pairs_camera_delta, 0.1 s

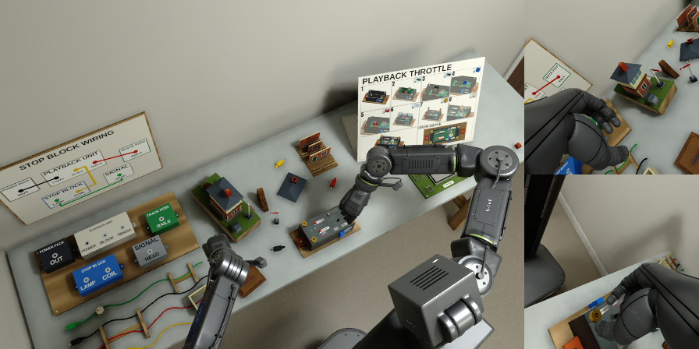R 268 124 1429, -2 48 87, -58 71 -40, 14, tips 12 21 104, 13 58 105, 5 37 63, -8 34 56, -18 34 49. L -96 206 1228, -2 48 88, 35 82 -45, 24, tips 13 -21 104, 20 -57 105, 5 -58 105, -8 -34 55, -18 -33 50. Base. Camera 2256, 2 -49 -87

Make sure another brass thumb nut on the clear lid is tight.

R: position x=-19 y=-1 z=-6 rotation rx=+0.0 ry=-1.0 rz=-1.8 grip=+1 thumb thumb_x=+0 thumb_y=+0 thumb_z=+0 index index_x=+0 index_y=+0 index_z=+0 middle middle_x=+0 middle_y=+0 middle_z=+0 ring ring_x=+0 ring_y=+0 ring_z=+0 little little_x=+0 little_y=-1 little_z=+1 | L: position x=+0 y=+0 z=+0 grip=+1 thumb thumb_x=+0 thumb_y=+0 thumb_z=+0 middle middle_x=+0 middle_y=+0 middle_z=+0 ring ring_x=+0 ring_y=+0 ring_z=-1 little little_x=+0 little_y=+0 little_z=+0
